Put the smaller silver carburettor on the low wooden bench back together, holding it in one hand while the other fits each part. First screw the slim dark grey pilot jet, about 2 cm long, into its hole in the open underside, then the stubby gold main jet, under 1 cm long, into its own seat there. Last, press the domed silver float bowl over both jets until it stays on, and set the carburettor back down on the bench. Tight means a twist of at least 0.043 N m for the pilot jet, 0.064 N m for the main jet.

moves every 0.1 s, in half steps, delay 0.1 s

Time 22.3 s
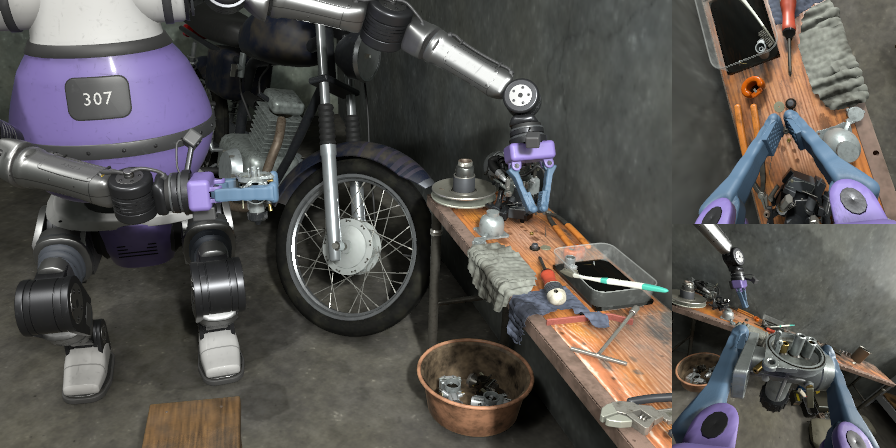C526 R474605505600499509508483402084e348594537 L591640555508587451401503490003e524562620

R502500499521500504500 L461456481505554474500
R500498500516500504500 L452466477506564466500
R499498498511500503500 L449472476506572462500
R500498500505500501500 L446474476506574462500
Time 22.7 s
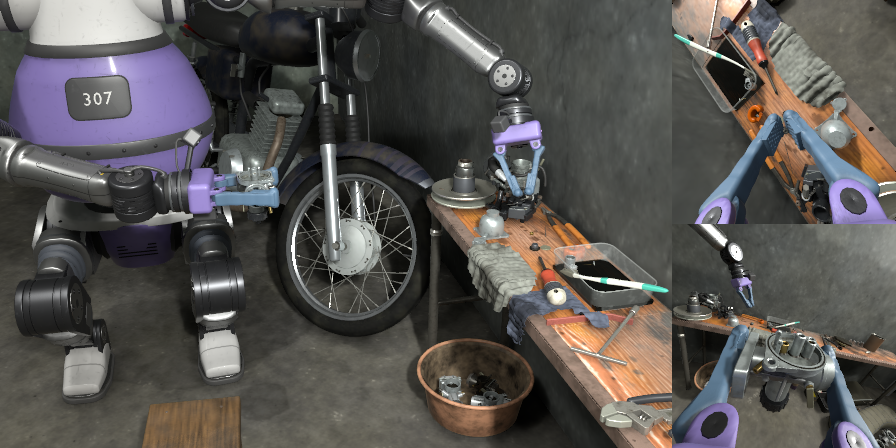C526 R474605505600501509509498400084e348593535 L582630550507587452409525532003e526548626

L446476476507574464500
L448474475507576464500
L448474475505576465500
L446476476504576463500
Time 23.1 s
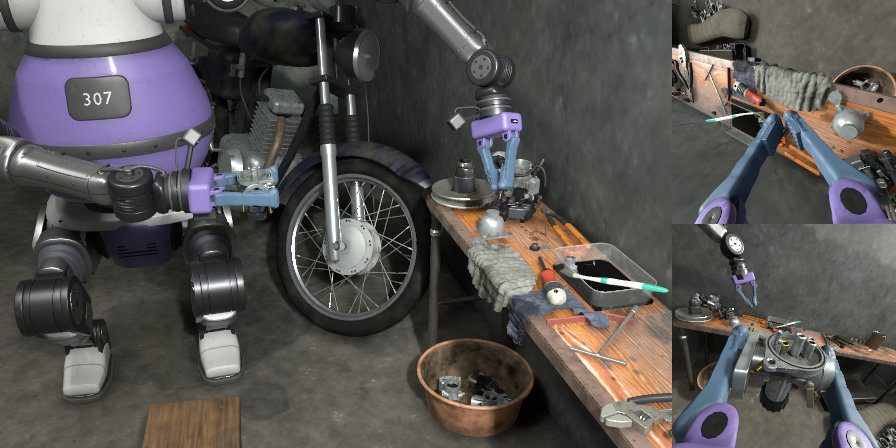C526 R474605505600501509509499400084e348593535 L570625544505588453452543576003e526538627

L446474476504576463500
L445474474504576463500
L448474475504574463500
L448474475503574466500
